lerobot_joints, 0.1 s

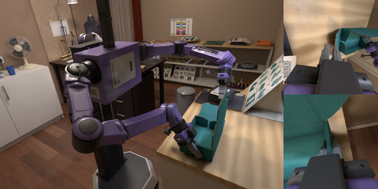R joints 64 41 94 108 -129 -85 104, 569 -118 26, 66 -2 -75, -3 -100 0, 13. L joints 87 56 88 83 -41 -79 34, 587 236 123, 10 -54 -84, -16 -84 52, 13. Torso joints 720. Base. Camera 678 -673 573, -50 75 -44, 85 53 -7
{"right_j1.pos": 63.5, "right_j2.pos": 40.5, "right_j3.pos": 93.9, "right_j4.pos": 108.2, "right_j5.pos": -129.0, "right_j6.pos": -85.5, "right_j7.pos": 103.5, "right_grip.pos": 14, "left_j1.pos": 86.9, "left_j2.pos": 56.3, "left_j3.pos": 88.2, "left_j4.pos": 82.8, "left_j5.pos": -40.6, "left_j6.pos": -78.5, "left_j7.pos": 34.2, "left_grip.pos": 14, "t1.pos": 720.2, "forward.pos": 0.0, "left.pos": 0.0, "turn_left.pos": 0.0}

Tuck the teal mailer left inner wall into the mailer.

{"right_j1.pos": 63.1, "right_j2.pos": 40.5, "right_j3.pos": 93.5, "right_j4.pos": 107.8, "right_j5.pos": -130.9, "right_j6.pos": -84.5, "right_j7.pos": 103.9, "right_grip.pos": 4, "left_j1.pos": 85.0, "left_j2.pos": 57.7, "left_j3.pos": 86.8, "left_j4.pos": 83.6, "left_j5.pos": -41.9, "left_j6.pos": -71.4, "left_j7.pos": 37.3, "left_grip.pos": 14, "t1.pos": 719.9, "forward.pos": -0.1, "left.pos": 0.0, "turn_left.pos": 0.0}
